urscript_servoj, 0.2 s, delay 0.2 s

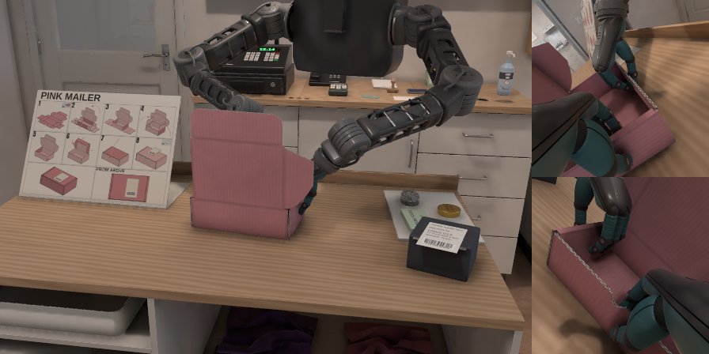R joints 65 30 -88 91 43 -55 46, 569 -34 34, -4 -3 -100, 89 45 -5, 0, tips 16 41 123, 21 55 123, 6 51 125, -12 51 122. L joints 62 33 -75 68 105 -55 -61, 606 118 44, 1 -7 -100, -18 98 -7, 17, tips 16 -35 124, 21 -69 124, 3 -67 131, -13 -66 122. Torso joints 417. Base. Camera 1666 606 547, -83 -45 -34, -47 88 0
servoj([1.1272, 0.5209, -1.5296, 1.5962, 0.7535, -0.9525, 0.8045]) # right
rq_move(255) # right
set_thumb([0.016, 0.041, 0.123]) # right
set_index([0.021, 0.055, 0.123]) # right
set_middle([0.006, 0.051, 0.125]) # right
set_ring([-0.012, 0.051, 0.122]) # right
servoj([1.0793, 0.5841, -1.3116, 1.1860, 1.8275, -0.9601, -1.0565]) # left
rq_move(209) # left
set_thumb([0.016, -0.035, 0.124]) # left
set_index([0.021, -0.069, 0.124]) # left
set_middle([0.003, -0.067, 0.131]) # left
set_ring([-0.013, -0.066, 0.122]) # left
set_torso([0.417])
set_base([0.000, 0.000, 0.0000])

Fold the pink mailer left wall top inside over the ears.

servoj([1.1184, 0.5205, -1.5366, 1.5876, 0.7521, -0.9496, 0.8043]) # right
set_thumb([0.014, 0.071, 0.108]) # right
set_index([0.020, 0.040, 0.117]) # right
set_middle([0.005, 0.037, 0.117]) # right
set_ring([-0.012, 0.050, 0.122]) # right
servoj([1.0860, 0.5913, -1.3125, 1.1938, 1.8220, -0.9609, -1.0414]) # left
rq_move(254) # left
set_thumb([0.019, -0.066, 0.109]) # left
set_index([0.021, -0.067, 0.123]) # left
set_middle([0.005, -0.038, 0.119]) # left
set_ring([-0.012, -0.061, 0.120]) # left
set_base([0.000, 0.000, 0.0004])
